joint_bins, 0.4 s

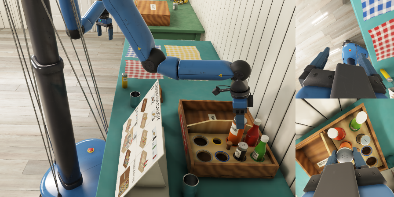R joints 55 27 74 1 -87 -2, 409 -680 167, 16 -19 -97, -79 -61 -1, 50. L joints 32 0 113 0 -113 -15, 370 400 167, 0 0 -100, 30 -95 0, 94. Torso joints 801. Base. Camera -358 -1095 799, 49 66 -57, 82 -57 4

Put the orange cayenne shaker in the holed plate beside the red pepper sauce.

127 128 126 126 131 130 108 128 128 128 128 128 128 255 128 128 128 128
